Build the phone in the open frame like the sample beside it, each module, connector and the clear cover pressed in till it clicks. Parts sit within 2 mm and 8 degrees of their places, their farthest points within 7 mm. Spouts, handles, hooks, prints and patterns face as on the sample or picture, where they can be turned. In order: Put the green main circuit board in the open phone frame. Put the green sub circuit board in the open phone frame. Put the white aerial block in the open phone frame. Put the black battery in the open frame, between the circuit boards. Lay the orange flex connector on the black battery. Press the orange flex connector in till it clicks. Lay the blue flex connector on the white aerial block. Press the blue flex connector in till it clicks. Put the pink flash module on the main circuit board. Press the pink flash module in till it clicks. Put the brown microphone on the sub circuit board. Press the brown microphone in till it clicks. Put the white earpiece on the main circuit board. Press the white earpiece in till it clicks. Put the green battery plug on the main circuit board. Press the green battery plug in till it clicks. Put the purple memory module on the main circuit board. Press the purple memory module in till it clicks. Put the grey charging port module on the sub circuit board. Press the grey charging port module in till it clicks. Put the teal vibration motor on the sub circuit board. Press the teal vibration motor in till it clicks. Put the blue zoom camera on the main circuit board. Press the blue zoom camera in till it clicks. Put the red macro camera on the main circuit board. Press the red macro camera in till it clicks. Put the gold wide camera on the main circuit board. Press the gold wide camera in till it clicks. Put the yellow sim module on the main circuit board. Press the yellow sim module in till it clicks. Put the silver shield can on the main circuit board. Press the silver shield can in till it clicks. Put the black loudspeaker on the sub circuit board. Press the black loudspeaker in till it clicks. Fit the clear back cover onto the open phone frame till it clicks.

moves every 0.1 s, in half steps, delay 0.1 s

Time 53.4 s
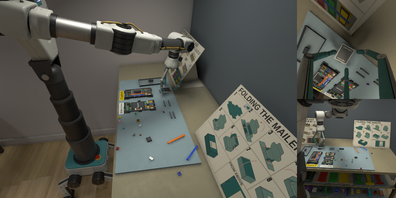C538 R522648467488599498529502404077t500455699i539523700m461523700e470551408

R494520502
R496516500
R496510500
hold
hold
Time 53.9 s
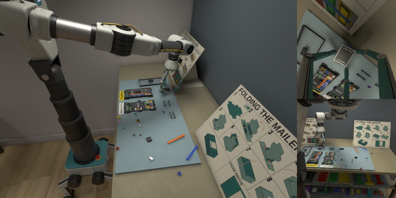C538 R522651468488599499529503404077t500455699i539523700m461523700e469553409

hold
Rt500506500i495497500m505497500
Rt500511500i490494500m510494500
Rt500512500i489494500m510494500
Rt500501500i499499500m501499500
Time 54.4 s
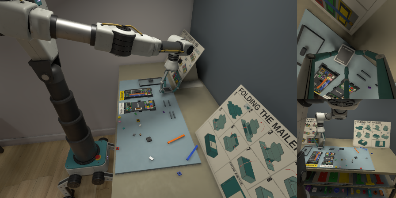C538 R522651468488599499529503404063t500463700i533519700m467519700e469553409

Rt500509499i490494498m511494498
Rt500510498i488493497m513493497
Rt500512498i486492497m514492497
Rt500510498i488493497m511493497
Rt500495501i507504502m493504502
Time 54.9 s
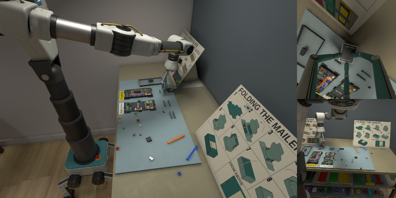C538 R522651468488599499529503404030t500476698i518510697m482510697e469553408

R496492502t500492502i510506503
R496484502t500492502m490506503
R496474502
R492470497500502498500
R481472487
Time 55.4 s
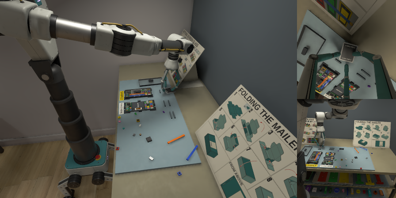C538 R522649468488599499528503404046t500470699i526515699m474515699e470552408

R462480473500504496500
R439488456500506496500
R415494440500508494500
R396496425500510494500
R386498416499512492500
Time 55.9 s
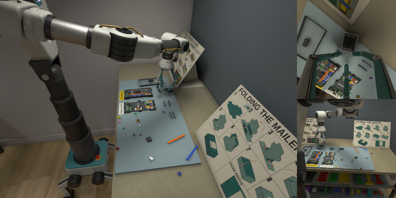C538 R513647461491600499525501403047t500470699i526515699m474515699e472551392

R377496413499512492500
R375496413500512494500e480488367
R375498413500512494500e475486375
R382498416500510494500
R394498425500510494500
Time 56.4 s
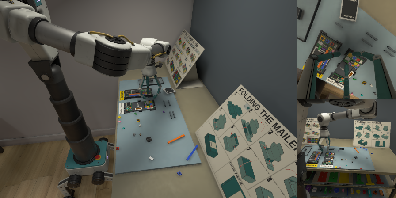C538 R491647444497600500517500402047t500470699i526515699m474515699e470549364

R413500440500508496500
R437508456500506498500
R458510473
R477508488500502500500
hold
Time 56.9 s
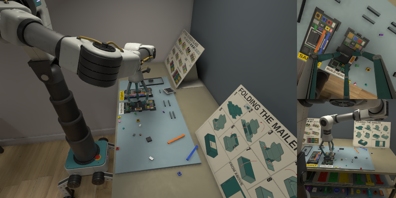C538 R478648433500600500513500401047t500470699i526515699m474515699e465549350

hold
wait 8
R500500502
hold
hold
R498498502
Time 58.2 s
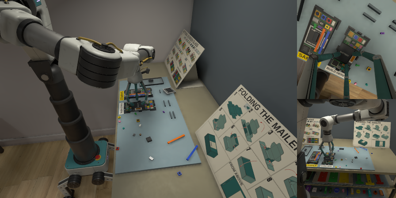C538 R477648433500600500513500401047t500470699i526515699m474515699e465549349

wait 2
Rt500494500i505503500m495503500
Rt500489500i510506500m490506500
Rt500486500i513507500m487507500
Rt500490500
Ri505503500
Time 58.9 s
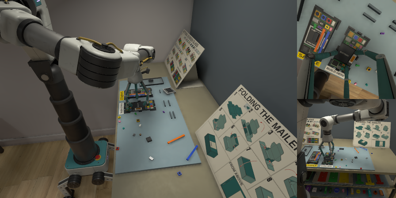C538 R477648433500600500513500401072t500458699i537521699m464521699e465549349

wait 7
R498494502
R498492502500502500500
R509490509500510500500
R519492519500522500500
R543496535500542500500
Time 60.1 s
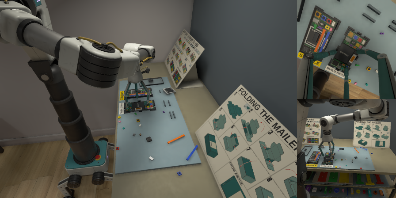C538 R477648433500600500511500401078t500455699i539523699m461522699e465549349

R560498550500560500500
R581498562498578500500
R593498571498590498500
R602498579500598498500
R604498581500602498500
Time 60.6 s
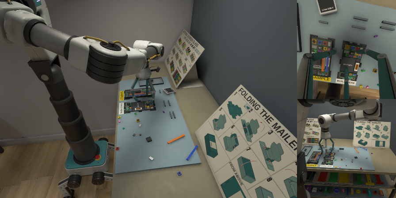C538 R490647442499600500473500404078t500455699i539523699m461522699e468551359

R604496581500604498500
R602496581500602498500
R594496575500594498500
R581498564500582498500
R562502548500562498500
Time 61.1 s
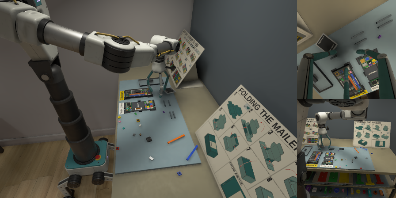C538 R510647457499600499418499442078t500455699i539523699m461522699e471554380

R542506533500544498500
hold
R509502509500512498500
R502500504
hold
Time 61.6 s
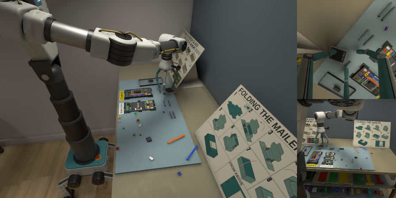C538 R519648464499600499405499469078t500455699i539523699m461522699e471554391

hold
hold
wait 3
R498488502
R498480502
R498478502
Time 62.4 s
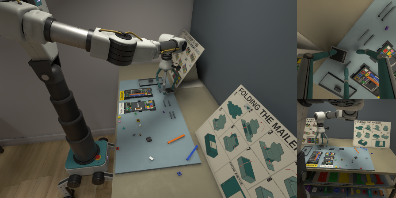C538 R519648464500600499405500470078t500455699i539523699m461522699e471554392

hold
hold
hold
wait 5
R496498500 B500501500
R496498496 B500502500
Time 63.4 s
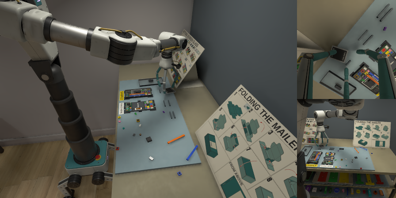C538 R519646464500600499405500470078t500455699i539523699m461522699e472553391

R495498492 B501504500
R497498488 B501506500
R497498484 B501508500
R497498480 B501509500
R496498476 B502511500
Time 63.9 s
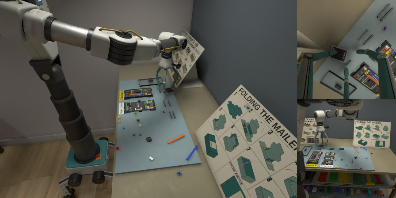C538 R519646464500600500405500470078t500455699i539523699m461522699e472553392

R496498470 B502512500
R498498466 B503513500
R495498462 B503514500
R495498460 B503516500
R497498458 B502516500
